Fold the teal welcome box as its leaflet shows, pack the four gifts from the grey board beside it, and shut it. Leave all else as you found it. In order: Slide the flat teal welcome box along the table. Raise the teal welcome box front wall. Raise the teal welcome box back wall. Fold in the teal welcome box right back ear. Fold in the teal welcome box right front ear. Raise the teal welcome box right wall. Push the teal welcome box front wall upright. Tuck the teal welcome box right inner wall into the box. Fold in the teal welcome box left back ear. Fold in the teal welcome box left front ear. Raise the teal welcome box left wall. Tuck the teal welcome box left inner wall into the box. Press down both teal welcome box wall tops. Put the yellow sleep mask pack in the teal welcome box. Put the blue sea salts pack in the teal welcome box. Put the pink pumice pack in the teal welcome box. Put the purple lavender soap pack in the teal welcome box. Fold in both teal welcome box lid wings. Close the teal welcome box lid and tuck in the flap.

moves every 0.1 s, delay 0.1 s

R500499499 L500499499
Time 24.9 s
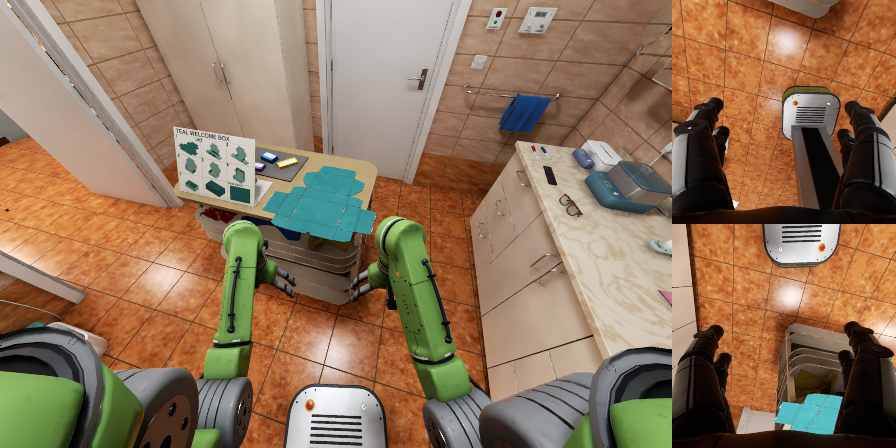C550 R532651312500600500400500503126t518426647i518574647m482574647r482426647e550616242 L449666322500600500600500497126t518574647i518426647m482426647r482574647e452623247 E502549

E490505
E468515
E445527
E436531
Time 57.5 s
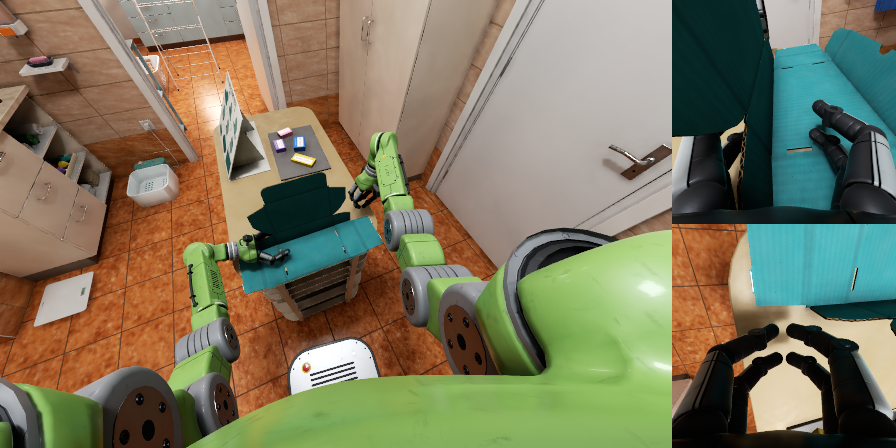C558 R521677387475596488411473463011t518486646i518513646m482512646r482488646e541611317 L453679341587534535531516406060t518538647i518462647m482461647r482539646e435636255 E486557

R482518489502501503500
R498509472503501502500m500501500
R509503462507502502500r500499500 Lr500496501
R511500460511503502500
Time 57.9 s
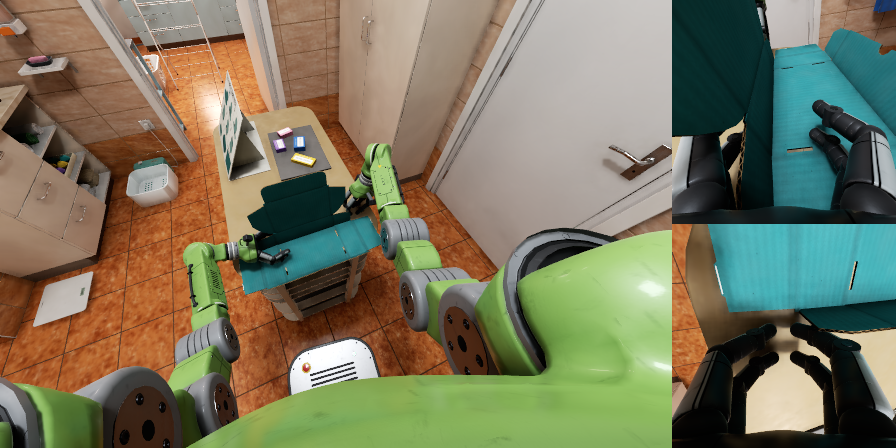C558 R519681378472596493411471464014t518485647i518515647m482515647r482486647e542622306 L453679341588534535531516406061t518538647i518462646m482461647r482539647e435635255 E486557

R504500459514503500500
R494499459515503499500 Lr500497501
R483499462515503499500
R475499468514503500500 Li500504500
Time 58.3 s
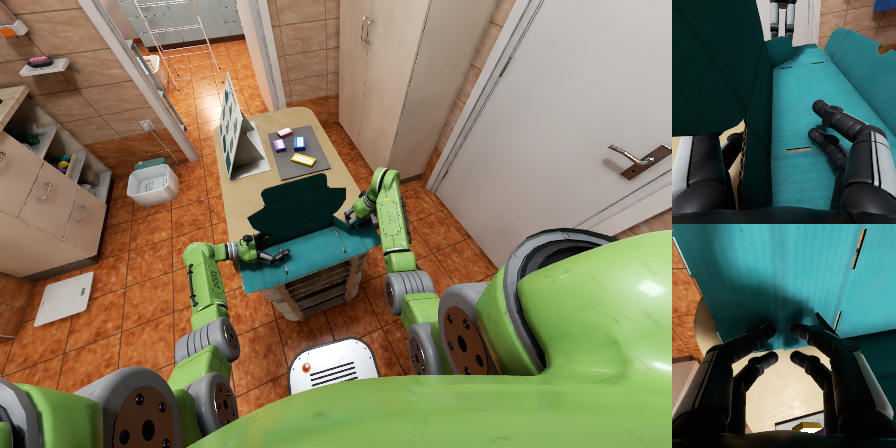C558 R517680363472595516409480463014t518485647i518515647m482515647r482485647e543635278 L453679342588534535531516406061t518538647i518462646m482461647r482538647e435635256 E486557

R468500475511502500500
R464500481508501499500 Li500505500
R461500488506500498500
R461501494504500497500m500501500
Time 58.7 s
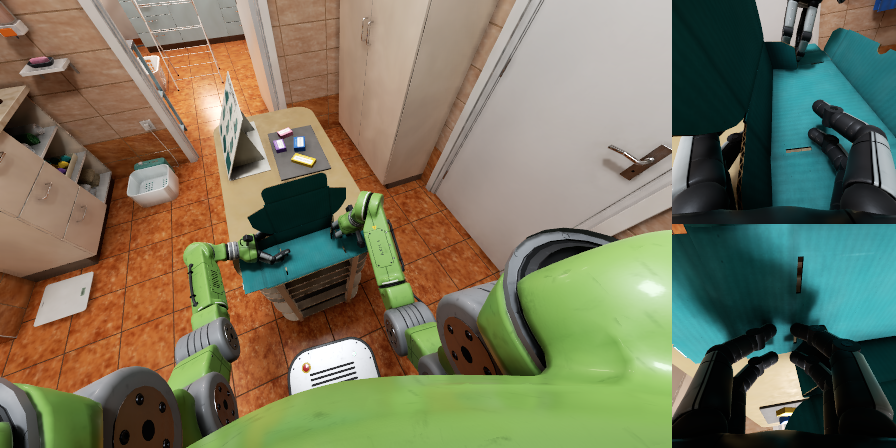C558 R503680355475592529408487463014t518485647i518515647m482514647r482485647e542638266 L453679342588534535531516406061t518538647i518461646m482461647r482538647e435635256 E486557

R468500501502500498500
R477501505501500499500m500502500
R488500505 Li500506500
hold
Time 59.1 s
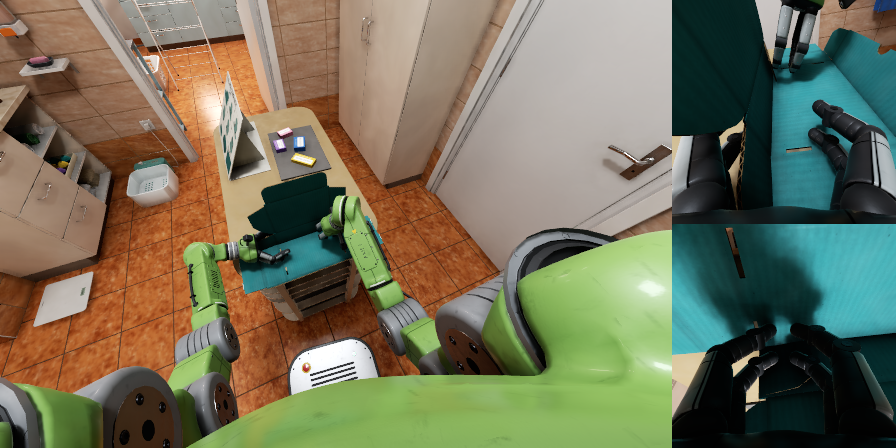C558 R493680356477592531408490463014t518485647i518515647m482513645r482485647e539638268 L453679342588534535531516406062t518538647i518461647m482461647r482538647e435635256 E486557

Rm500504502
Rm500505502 Li500507500r500498500
R502500501
R515499499498499500500m500506502 Lm500501500
R531497498495499500500t500497500i500503500m500508502r500497500 Li500508500
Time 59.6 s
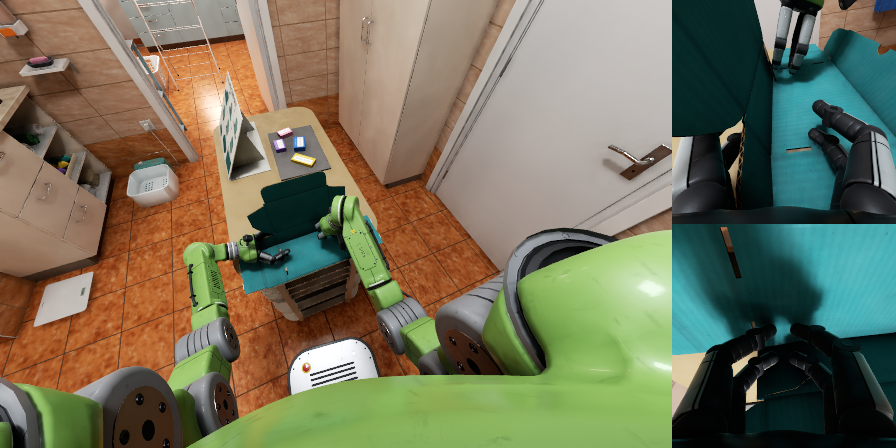C558 R494680355477592531408489462014t518485647i518515647m482515646r482485647e540638268 L453679342587533535531516406061t518538647i518461647m482462647r482538647e435636256 E486557

R545495502492499500500t500492500i500508500m500512500r500492500 Lr500497500
R552493506489499499500t500498500i500503500m500506500r500497500
R554494502490499500500t500495500i500506500m500505499r500494500 Li500507499
R553497493494500502500t500491500i500509500m500506499r500491500
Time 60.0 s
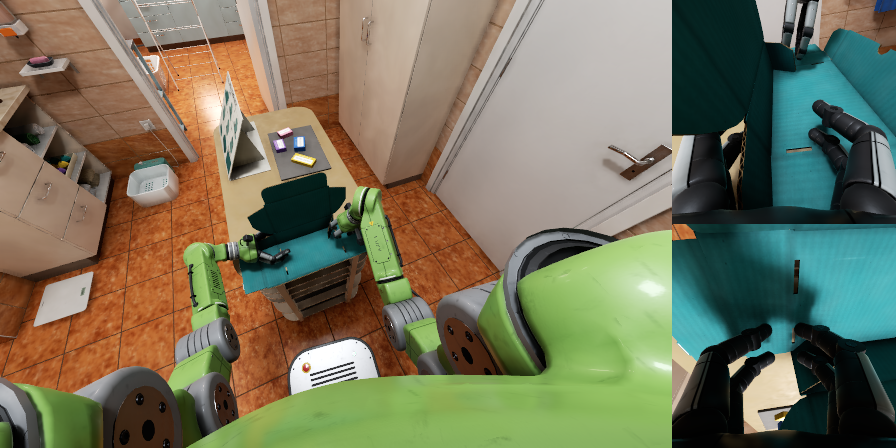C558 R513678356477595519409485462023t518480647i518520647m482524647r482480647e543636271 L453679342587533535531516407060t518538647i518462647m482462647r482538646e435636256 E486557

R551503481499500504500t500485500i500515500m500511499r500485500
R549506472503501505500t500487500i500513500m500510500r500487500
R547508466505502506500 Lr500496501
R543510464505502506500 Li500505500
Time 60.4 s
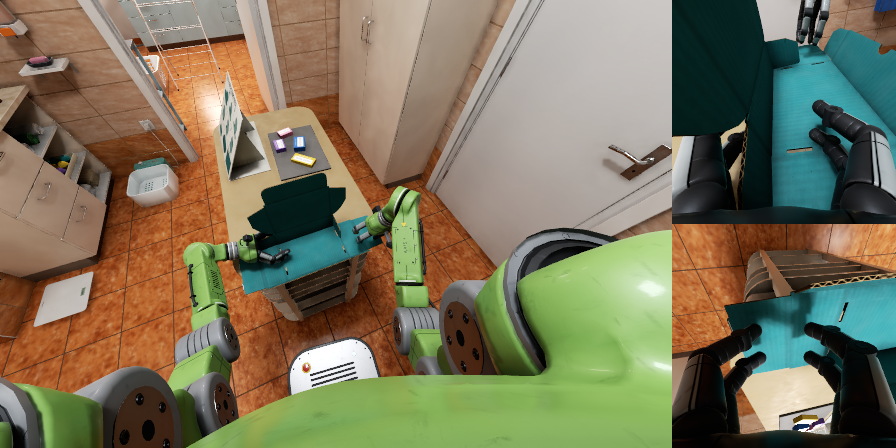C558 R534679347470593520410479463052t518466647i518533647m482534647r482467647e546637258 L453679342587533535531516406059t518538647i518463647m482462647r482539646e435636256 E486557

R530513461503500504500
R514514462501499501500i500501500
R490507476502495498500
R473498496503491497500 Li500505499
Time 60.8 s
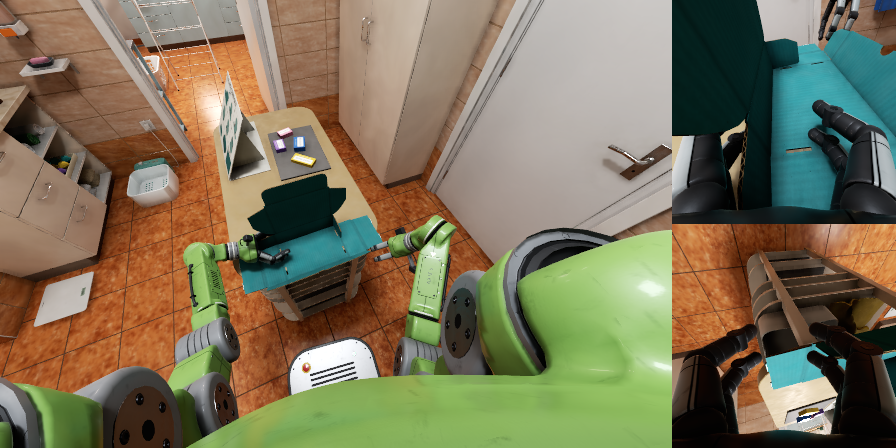C558 R544683332465591524411476462055t518464647i518535647m482535647r482465647e543638244 L453679342587533535531517406060t518538647i518462647m482462647r482538646e435636256 E486557

R472492516504486497500
R480490529505482498500
R482490533507479498500m500501500
R479490530508478497500
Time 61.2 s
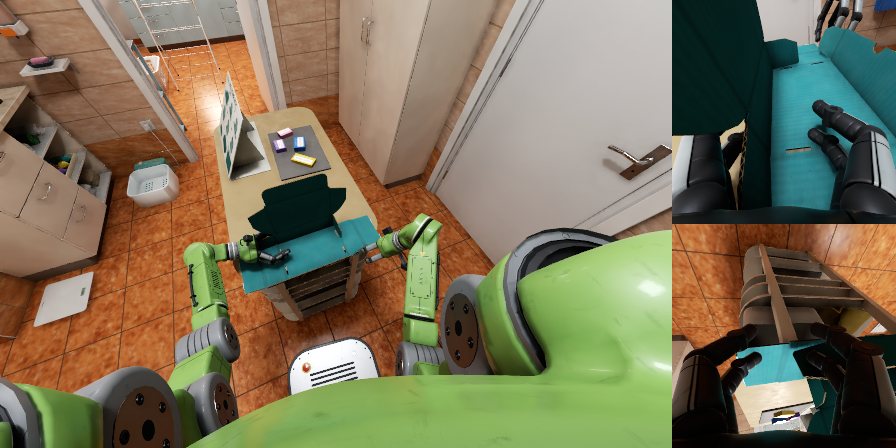C558 R533680339464590523421483441056t518464647i518536647m482535647r482465647e546638252 L453679342587534535531517406060t518538647i518462646m482462647r482538647e435636256 E486557

R473491522508478497500 Lr500498501
R468493514508480497500m500502500
R465495505507484498500 Li500504500
R464497497505489499500
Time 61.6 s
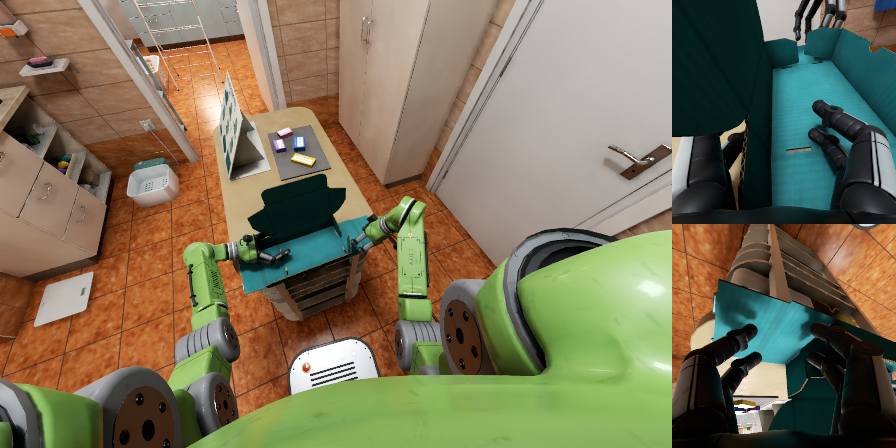C558 R521677347461590521442495419056t518464647i518536647m482535647r482465647e546638259 L453679342587534535531516406060t518538647i518462646m482462647r482538647e435636256 E486557

R467499490502496500500
R472502484499502500500
R478503481497508500500
R486502483497510501500i500502500m500499500
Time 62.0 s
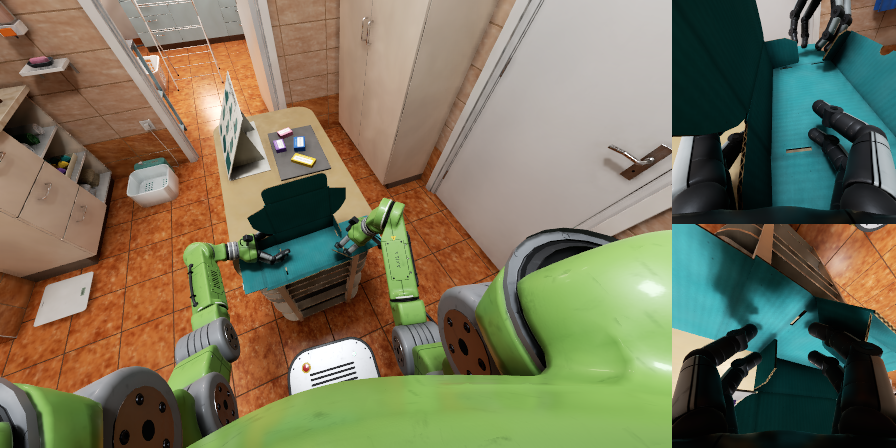C558 R508677342462590521445497416054t518464647i518534647m482537647r482465647e546638254 L453679342587534535531516406060t518538647i518462646m482462647r482538647e435636256 E486557

R503501499498507502500
R522499517498504502500i500502500
R537500522495511503500i500502500
R546502517491520503500
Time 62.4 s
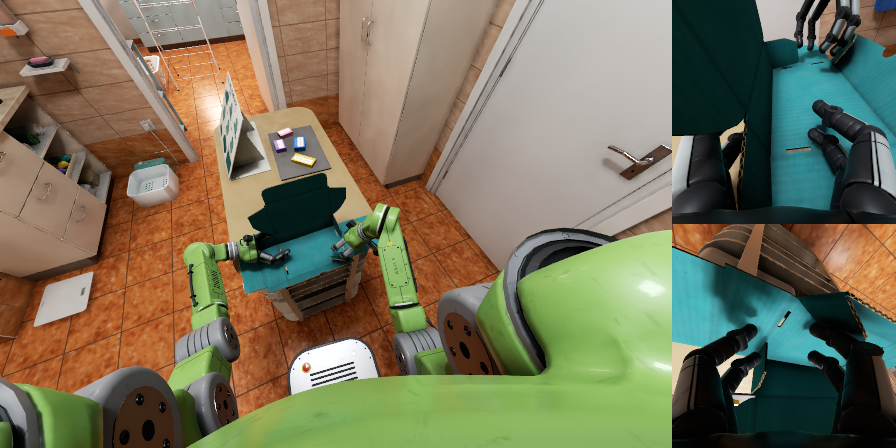C558 R512676344462590522437492423056t518464647i518536646m482536647r482465647e546638257 L453679342587533535531516406061t518538647i518462647m482462647r482538647e435636256 E486557

R550503510483522499500i500501500
R550502506476519494500i500499500
R549501504472516491500i500499500
R546501503473514491500
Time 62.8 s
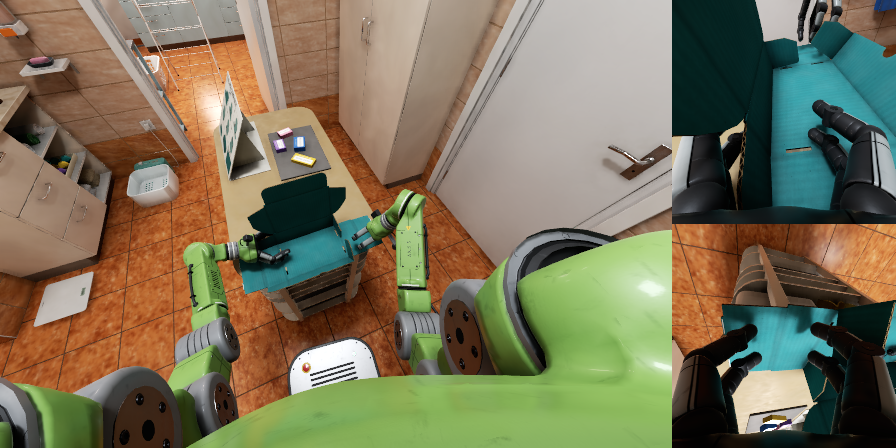C558 R533678347470595508417478449056t518464647i518537646m482536647r482465647e547634270 L453679342587534535531516406061t518538647i518462647m482462647r482538647e435636256 E486557

R529500502482509494500 Lr500499500
R511500501
R501500500 Li500506500
hold
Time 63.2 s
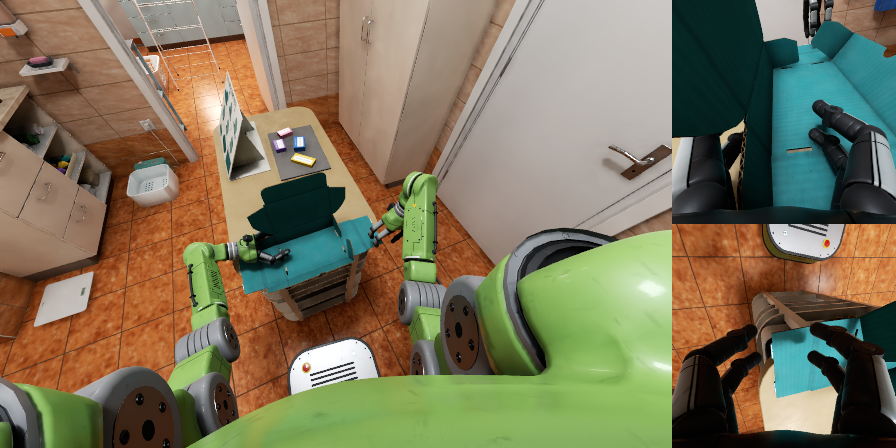C558 R544678346475596490411474463056t518464647i518536647m482536647r482465647e549630277 L453679341587534535531516406061t518538647i518462647m482462647r482539646e435636256 E486557

Lr500498501
hold
R500500500
R500500499
hold
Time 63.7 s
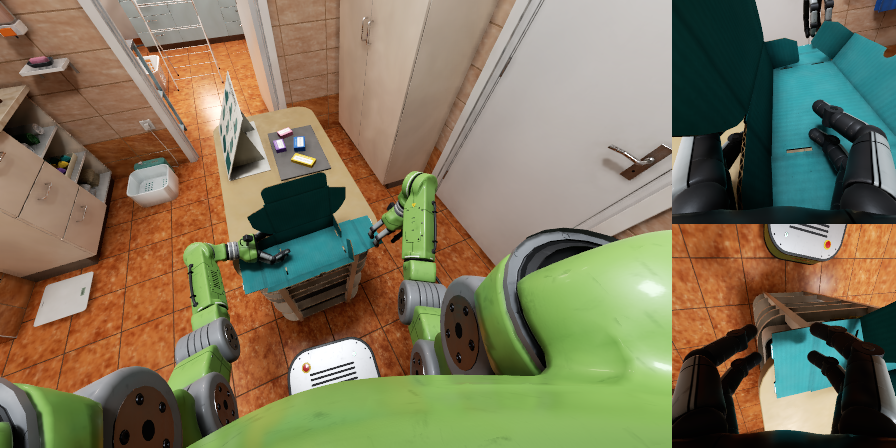C558 R544678346476597490411474463056t518464647i518536647m482536647r482465647e549630277 L453679342587533535531516406061t518538647i518462647m482462647r482539646e435636256 E486557

Lr500497501
hold
hold
R501515496498500504500 L502508497502500502500i500506499
R500527492496500508500 L502508497503500502500
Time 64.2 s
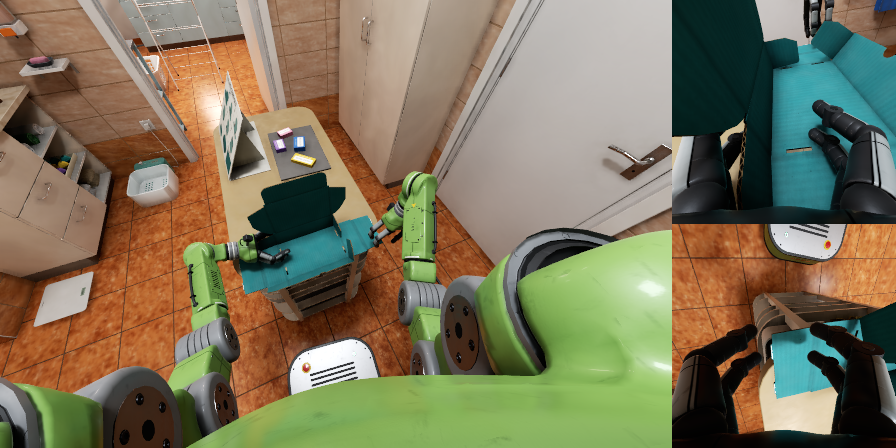C558 R544680346474596489411472463056t518464647i518536647m482536647r482465647e549631277 L453679342587534535531517407061t518538647i518462647m482462647r482538647e435636256 E486557

R492523490497500506500 L502508497504500502500
R484508490
R481490492501498500500 L502508497504500503500
R484477494503495499500
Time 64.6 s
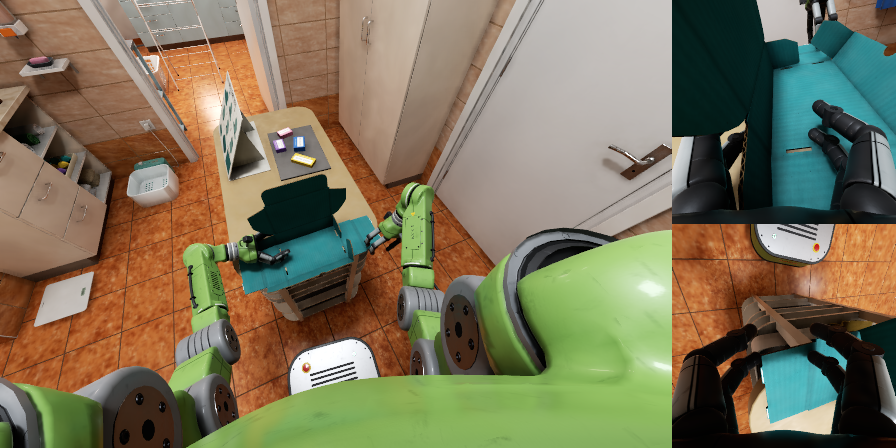C558 R538684342469594487413467463056t518464647i518536647m482536647r482464647e548633274 L453679341587534536531519407060t518538647i518462647m482462647r482538646e435636255 E486557

R485469496507486495500
R485468496511476491500 L502508498i500505499
R485473495513470488500
R486480493515468487500
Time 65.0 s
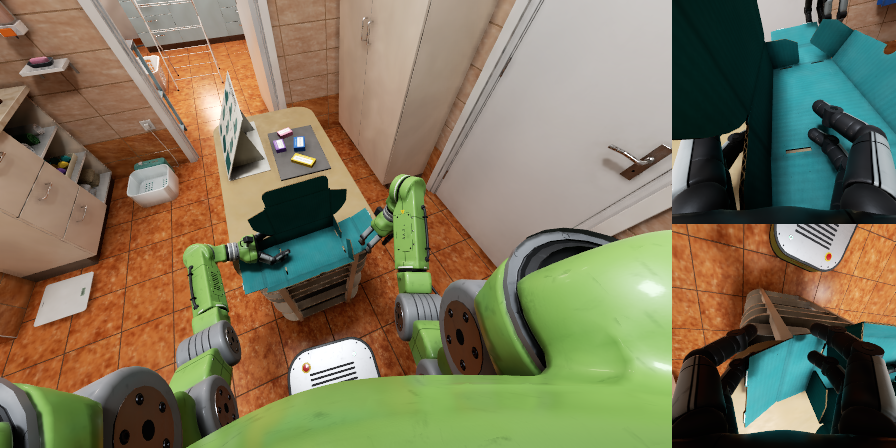C558 R533672340483598494426484435056t518464647i518536647m482536647r482463647e545629269 L453679341587534536531520407060t518538647i518462646m482462647r482538646e436636254 E486557

R488489492518468487500e497499469 Le502503497
R490496491520469487500r500503500
R491501490521469487500
R492503489522470488500 Lr500499501
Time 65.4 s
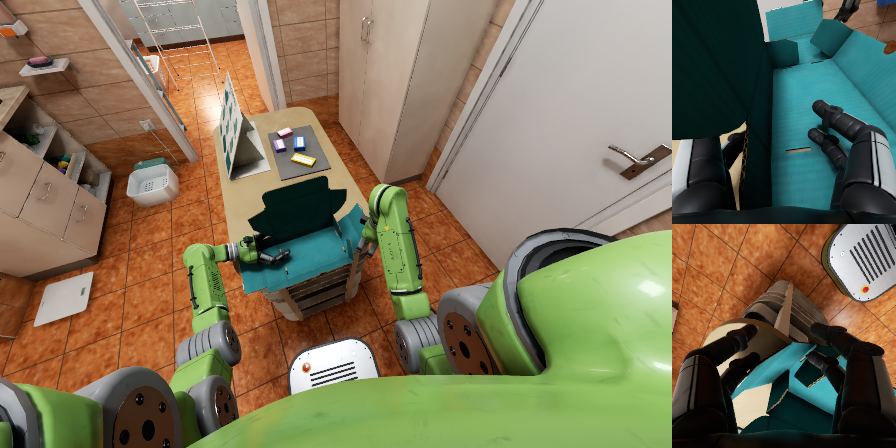C558 R529668337500598519462518409056t518464647i518536646m482536647r482463647e546630254 L453679341587534536531520407060t518538647i518462646m482462647r482537646e436636255 E486557

R491509485523472493500
R489513481522475498500r500503500 Li500504500
R484513482517480502500
R480509488512485503500
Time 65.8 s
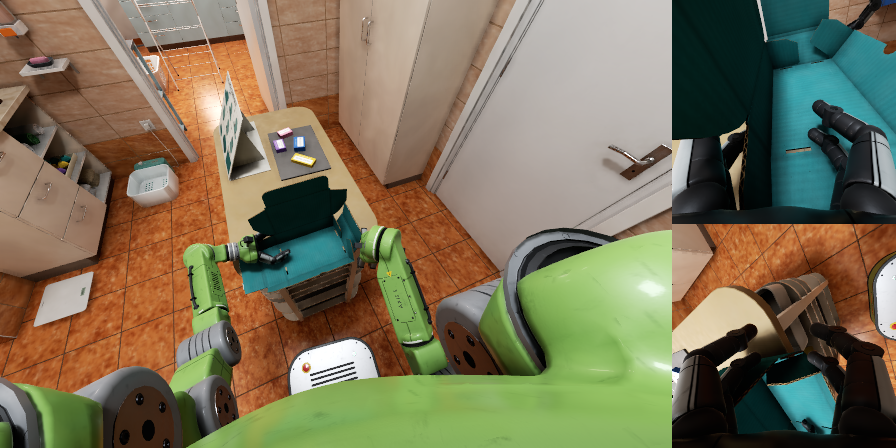C558 R524672331493588546496546411056t518464647i518536646m482536647r482465647e554633232 L453679341587534536531520407061t518538647i518462647m482462647r482537646e436636255 E486557

R481500502507491503500e506506493 L501508499r500500501
R485492514502495503500e495511513 Le501503498
R487489521e490510522
R489491520e491504522 Li500505500r500501501
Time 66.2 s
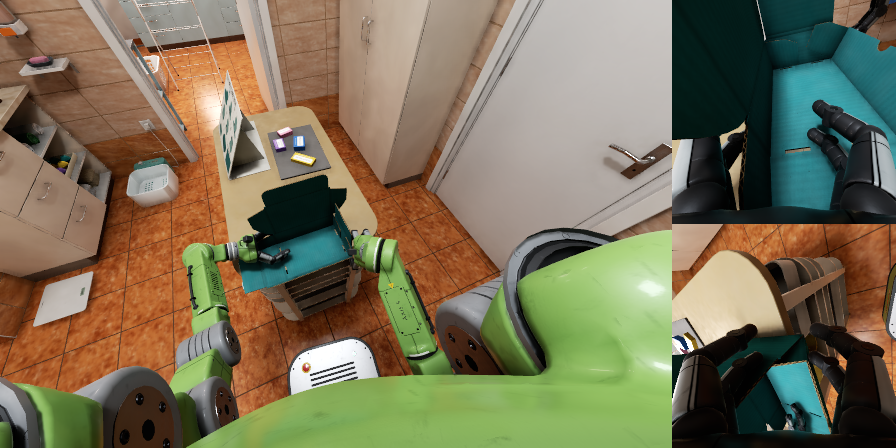C558 R517669334486585550502551414056t518464647i518536646m482537647r482466647e554635234 L453678341587534537531520407061t518538647i518462647m482462647r482537647e436636255 E486557

R493495513r500499500
hold
Rr500498499
Rm500496499
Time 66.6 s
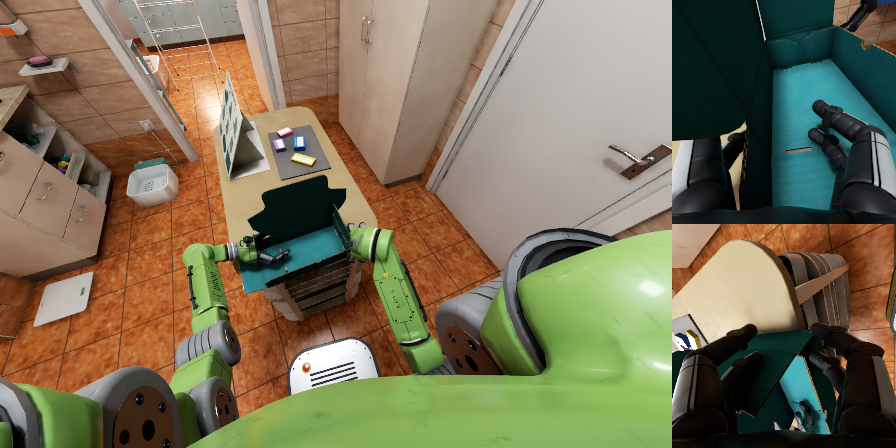C558 R516668337486585550502551414056t518464647i518536646m482538647r482466647e552636237 L453678341587534537531521407061t518538647i518462647m482462647r482538647e436636255 E486557

R499500501501499500500r500497499 Li500505499r500501501
R496499502501492498500r500498500
R493499502502485495500m500496500
R492499502503482494500m500496500
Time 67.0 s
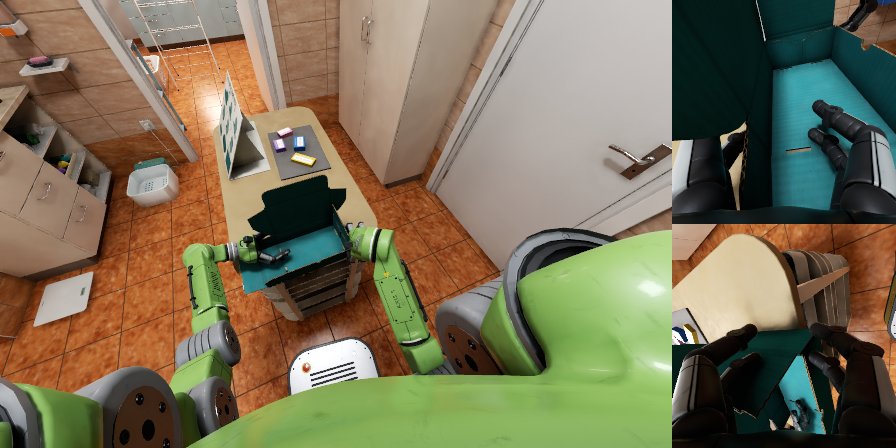C558 R515668337483585550513552416056t518464647i518536646m482537646r482464646e552636238 L453678341587534537531521407060t518538647i518462647m482462647r482538647e436636255 E486557

R491499502502481494500m500496500r500499501 L502508498502501501500
R489500501499480495500m500496500
R488502501496480495500
R488504501494481495500 Lr500502501
